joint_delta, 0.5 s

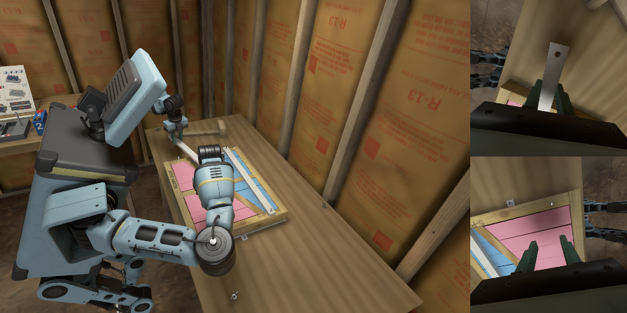R joints 118 42 -77 120 98 -101 -11, 416 -166 142, 0 0 -100, -100 0 0, 44. L joints 110 70 -75 122 92 -99 -22, 415 334 104, 0 1 -100, 96 26 0, 27. Torso joints 403. Base. Camera 202 -805 843, 35 73 -59, 91 -40 4

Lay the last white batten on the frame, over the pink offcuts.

R500500500500500500501500 L510317483518495497583491 B500500500
